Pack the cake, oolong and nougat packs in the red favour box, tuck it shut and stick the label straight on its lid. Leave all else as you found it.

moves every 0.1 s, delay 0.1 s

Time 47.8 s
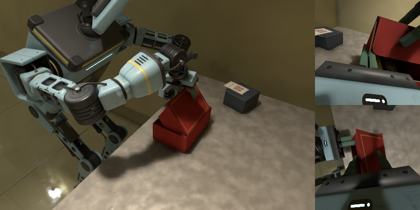C537 R532641452531590531583490446053e451607395 L540653468584507446446499416002e533639562

hold
hold
L500500501501501500511
L501500501501503500500
L500499502501502500500
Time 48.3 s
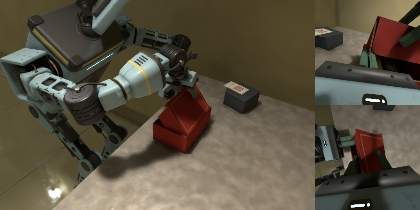C537 R532641452531590531584489446053e451607395 L540653468584507446446500416006e533639563

L497499503
L487499508
L477499515e499504503
L477501516e498505502
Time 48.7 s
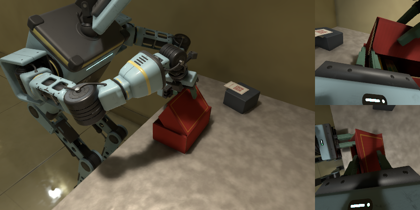C537 R532641452531590531584489446053e451607395 L538652470583507444444501417013e533639564

L484504515e497506503
L497504517499499500500e499501514
R501502499 L511502522501500499500e498493529
R499504500498501498500 L525502525509501495500e496484541
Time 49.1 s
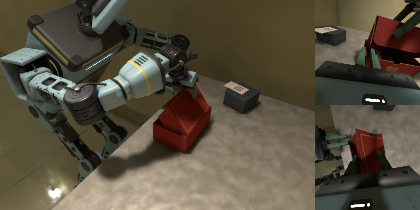C537 R532641452531590531583489446053e451607395 L531653477583507445444500417013e532640568

R497507502497501496500 L534504526518501490516e495476545
R495511503494501492500 L539507522525503486500e492475539
R493514504492501488503 L540509517529505483500e492475533
R491517505491500486500 L540511515531506483500
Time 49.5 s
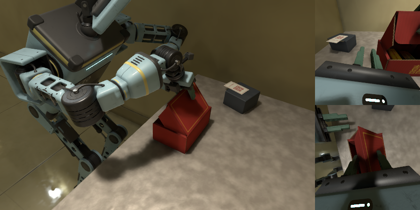C537 R531643453537589526582481446053e449607393 L544655487583509444444528422027e530632585

R491519505491500486504 L540511516531507483500
R492519504491500488500 L540511518530509484500
R493517504493500491505 L541510519530511484500e487482526
R494511504499500499500 L540507522530513483500e486482524
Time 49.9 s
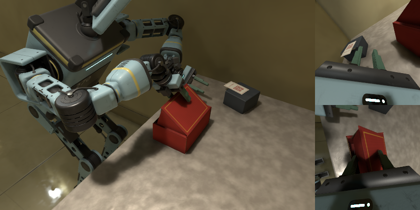C537 R527651455557581513575456451064e445609389 L564660495578515440452576457029e525621600

R495504503505500508497 L537503525528514483500
R496500502509500514500 L532499528526515484500
R497498502510500516500 L527495530524516484500
R498497502510500515500e505499505 L519494525518513487500
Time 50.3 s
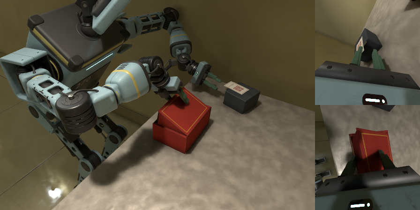C537 R525652456550585518578465448064e446610389 L578661505571522433468595497029e519617609

R498499502509500514500 L511494517511509491500
R498504502507500511500 L504497508505505496500
R497509503505500509500 L501499503502502499500
R496512503504500507500
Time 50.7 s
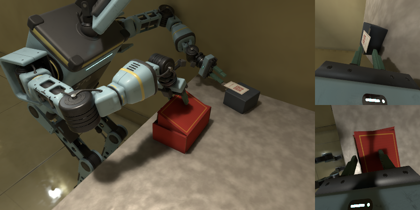C537 R524651457533590529583488445063e448611391 L584659513564525427483597519029e514616615

R497514502504499506500
R498516502503499504500
R499515502
R499514501
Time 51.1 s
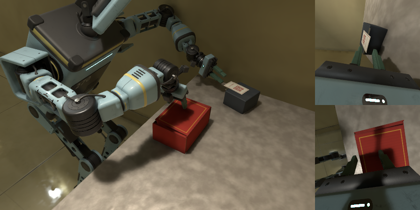C537 R523657457525590535583498445063e449615392 L584659513564526427483597519029e514616615

R499511501
R500511500
hold
hold
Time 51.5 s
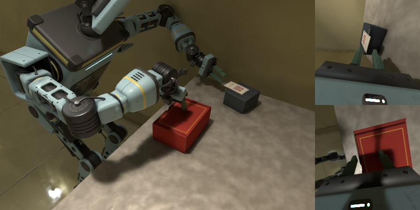C537 R523659458527590534583496445062e448616391 L584659513564526427483597519029e514616615

hold
hold
L502501499
L503502499
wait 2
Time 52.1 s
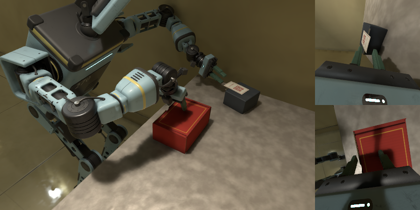C537 R523659458527590534583496445062e448616391 L584659513564526427483597519029e515616615

hold
R500501500 L505500491
R501492499500500503496 L509500483500500500497
R502484493 L510501481
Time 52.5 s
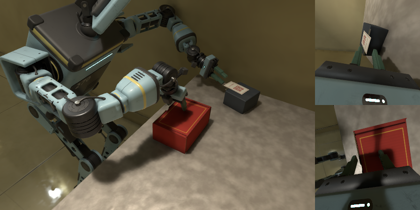C537 R523658458525591534584497445062e449616391 L586659510564526427483597519029e516616613

R501480486500500501487e495488496 L510502485
R500485478e491491492 L509503488500499500500
R501491471500500500488e488497489 L508504490500499500474
R501494468e487500488 L505502494
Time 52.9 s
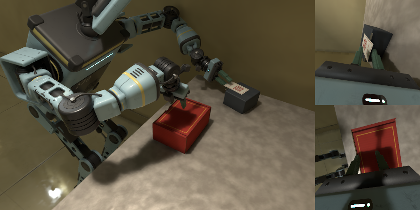C537 R523651450524591534583498445039e447612390 L590660504564526428483597519020e521615606

R500494468500500500487e488501489
R500493469e488500490 L501495500501500501500
R500493469500500500488e488497491 L502492499502500502500
R500494468 L502487499503500502500e500488499
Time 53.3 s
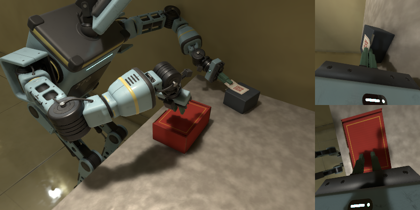C537 R523649436525591534584498445014e442613385 L591659503564527428482596520000e522614604

R500494469500500500492e495499495 L503486498503500503500e500487498
R500495474e493501494 L503485498502500503500e501484497
R500496479e494499495 L503483498502500503500e500482497
R499497488 L501480499502500502500e498483498
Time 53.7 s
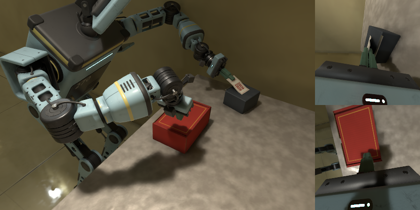C537 R523646424524590535584499445000e438612382 L592653502563532429479595524000e522608603

L501476499e498485498
R500500500 L500473499499500499500e496491503
L500469500497500497500e495496506
L499472501496500497500e495500507
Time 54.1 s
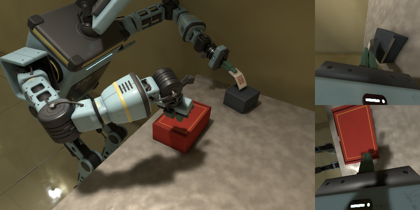C537 R523646422524591535584499445000e437612382 L592640501563531429479595523000e520602604

L499478500497500497500e496503507
L500488500
hold
L500500500
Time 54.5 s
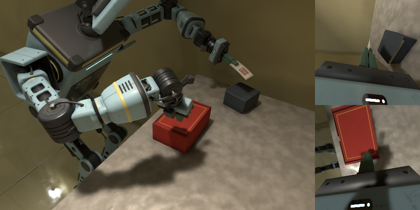C537 R523646422524591535583498445000e437611382 L592634502564528428482596521000e519602606

hold
hold
hold
hold
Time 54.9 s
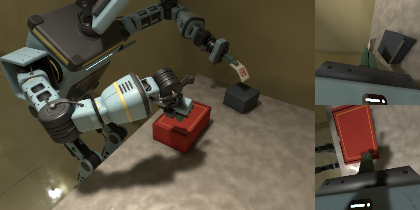C537 R523646422524591535583499445000e437611382 L592634502564528428482596521000e519602606

L499500501
hold
hold
hold
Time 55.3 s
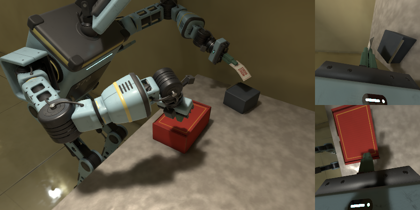C537 R523646422524591535583499445000e437611382 L592634502564528428482596521000e519602606

L492500491500499500500
L483500482500498500500e506509494
L474501473500497500500e509512491
L467502468500496500500e512509485
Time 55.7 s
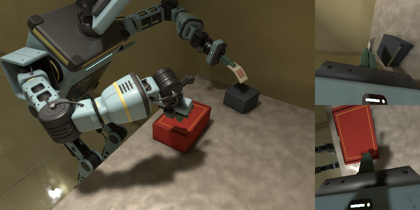C537 R523646422524591535583499445000e437612382 L587634497565528429481596521000e520604605

L464501465500495500500e515502476
L464501464500495500500e516494470
L464501463500496500500
L464501464500496500500
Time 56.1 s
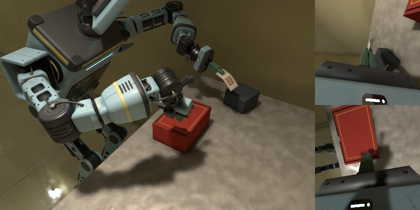C537 R523646422524591535583499445000e437612382 L571635482570528434480596519000e526605595

L464501464500495500500
L464501464500495500500e512491446
L463501464500495500500e509489444
R500500500 L464500464501495500500
